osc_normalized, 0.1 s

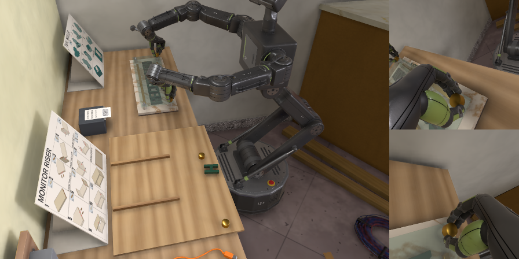R 518 -413 66, -1 1 -100, -69 -73 0, 19, tips 15 30 124, 24 64 125, 6 63 125, -10 43 56, -22 42 51. L 513 60 65, 0 0 -100, 55 83 0, 18, tips 16 -32 124, 24 -63 125, 7 -66 125, -10 -43 56, -22 -41 51. Base. Camera 690 1367 984, -17 -74 -65, -98 22 1

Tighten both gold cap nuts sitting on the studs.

[0.000, 0.000, 0.000, -0.004, 0.003, -0.181, 0.91, 0.000, 0.000, 0.000, 0.000, 0.000, 0.000, 0.000, 0.000, 0.000, 0.000, 0.000, 0.000, 0.000, 0.000, 0.000, 0.002, -0.002, 0.003, -0.002, 0.001, -0.186, 0.93, -0.003, 0.011, 0.004, 0.000, 0.000, 0.000, -0.003, -0.009, 0.002, 0.000, 0.000, 0.000, 0.000, 0.000, 0.000, 0.000, 0.000, 0.000]
